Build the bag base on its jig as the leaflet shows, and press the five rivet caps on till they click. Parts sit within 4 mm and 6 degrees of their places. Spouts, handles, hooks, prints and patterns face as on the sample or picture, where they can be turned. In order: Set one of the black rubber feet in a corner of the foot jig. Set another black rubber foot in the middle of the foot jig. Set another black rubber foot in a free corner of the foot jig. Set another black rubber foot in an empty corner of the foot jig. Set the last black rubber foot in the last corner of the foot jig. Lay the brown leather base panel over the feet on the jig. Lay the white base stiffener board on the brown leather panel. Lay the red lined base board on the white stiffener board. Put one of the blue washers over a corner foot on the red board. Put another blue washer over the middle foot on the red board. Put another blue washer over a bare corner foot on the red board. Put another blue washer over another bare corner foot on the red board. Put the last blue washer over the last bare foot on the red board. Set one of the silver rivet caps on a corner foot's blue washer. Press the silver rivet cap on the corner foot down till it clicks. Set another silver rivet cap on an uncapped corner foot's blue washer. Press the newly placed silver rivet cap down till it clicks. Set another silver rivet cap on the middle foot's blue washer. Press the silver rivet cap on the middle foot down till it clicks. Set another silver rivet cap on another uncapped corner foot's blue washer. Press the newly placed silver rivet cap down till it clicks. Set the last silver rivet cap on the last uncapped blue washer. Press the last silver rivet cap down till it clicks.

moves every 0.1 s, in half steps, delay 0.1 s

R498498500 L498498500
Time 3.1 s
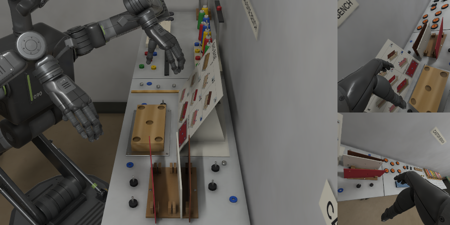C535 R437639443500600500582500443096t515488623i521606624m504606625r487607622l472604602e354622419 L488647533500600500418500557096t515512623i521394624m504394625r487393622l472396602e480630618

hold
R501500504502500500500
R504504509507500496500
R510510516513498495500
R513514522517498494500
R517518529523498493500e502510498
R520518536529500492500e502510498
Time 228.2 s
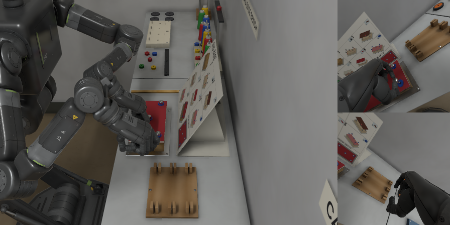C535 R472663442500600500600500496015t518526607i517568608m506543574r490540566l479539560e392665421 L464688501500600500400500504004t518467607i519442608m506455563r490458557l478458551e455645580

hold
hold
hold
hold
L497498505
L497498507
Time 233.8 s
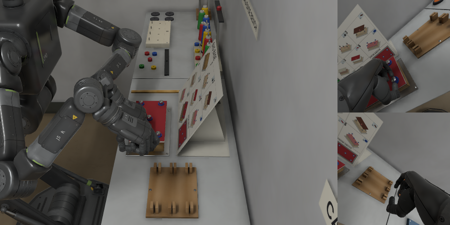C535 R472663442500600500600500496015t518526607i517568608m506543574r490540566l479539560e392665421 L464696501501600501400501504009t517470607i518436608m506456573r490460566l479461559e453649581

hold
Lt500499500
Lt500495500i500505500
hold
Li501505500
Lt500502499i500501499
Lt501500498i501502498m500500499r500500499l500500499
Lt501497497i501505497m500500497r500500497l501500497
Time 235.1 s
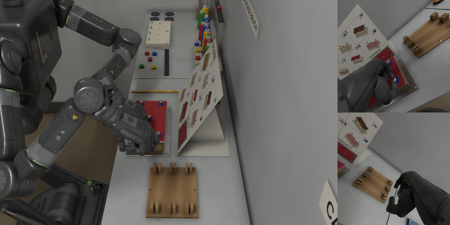C535 R472663442500600500600500496015t518526607i517568608m506543574r490540566l479539560e392665421 L464696502500600501400500504004t518467606i519441607m506456569r490460561l479460555e453649581

L500492500t500494497i501507497m500500497l500500498
Lm500500497r500499497l500499498
hold
L498496502m500500497r500499498l500499498
L498498502t501495498i501505498m500500499l500500499
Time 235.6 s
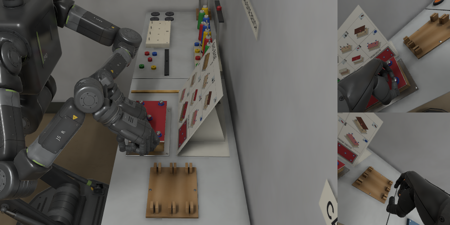C535 R472663442500600500600500496015t518526607i517568608m506543574r490540566l479539560e392665421 L464695501500600501400500504003t517467606i518441608m506456565r490459558l479459552e453648581

L498504502t500499499i500501499m500500501r500500501l500500501
L498508502t500501500i500499500
L498504502t500502500i500498500
L500496502t500503501i500498500
L500480502t500503501i500498500
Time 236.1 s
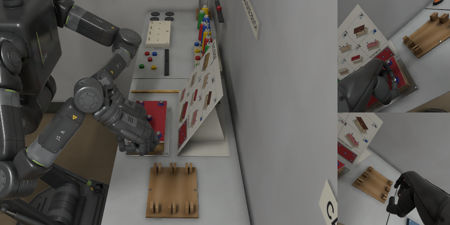C535 R472663442500600500600500496015t518526607i517568608m506543574r490540566l479539560e392665421 L464696501501600501400501504006t518469606i518439608m506456566r490459559l478459553e453649581

L499460504t500506501i499493499m500500502r500501501l500501501
L492430512t499510499i498489499m500500505r500501503l501502503e516464500
L486408528t498512501i498486500m500500506r500502503e531428511
L473402553t498509501i499490500m500500505r500500502l501501503e539394530
L462412576t499504500m500500504r500500502e538378549
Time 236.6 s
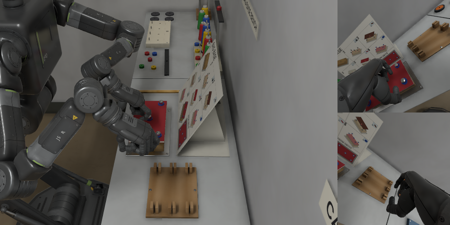C535 R472663442500600500600500496015t518526607i517568608m506543574r490540566l479539560e392665421 L462681505501600500400501504025t516481607i516425608m506457571r490461562l479461556e457641582

L454434590r500500502l500500502e527380556
L458454585r500500502e516394552
L467472563r500500502l500500502e506420536
L478482540e503440524
L490492519r500499501e500466508
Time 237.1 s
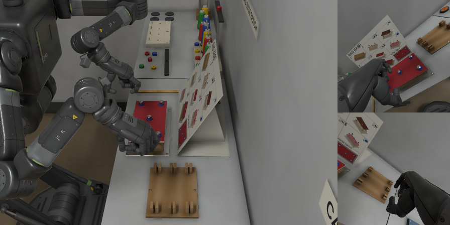C535 R472663442500600500600500496015t518526607i517568608m506543574r490540566l479539560e392665421 L453668523501600500400501504029t516483607i516422608m506457574r490461565l479462559e463615594

Lr500499501l500499501
hold
hold
hold
L498498502
